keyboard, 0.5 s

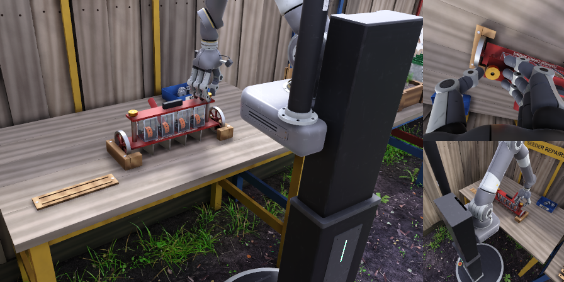R 7 538 1393, 0 100 0, -63 0 -78, 40, tips 0 -33 176, 30 30 178, 0 31 178, -30 30 178. Base. Camera 719, 2 47 88, 100 -4 0

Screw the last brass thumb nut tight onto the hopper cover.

> w2 q48
